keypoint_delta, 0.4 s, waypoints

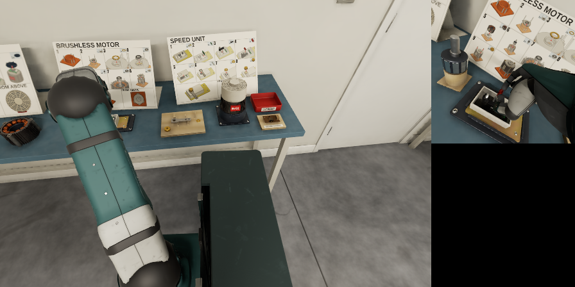R -488 574 700, -30 95 -1, -13 -3 99, 6, tips 18 32 107, 19 61 108, 6 45 63. Base. Head -92 48. Camera 641, 0 74 67, 100 0 0

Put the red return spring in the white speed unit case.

R501511502499499506501500494t500508496i501492496m500500501 B499500500 E501500
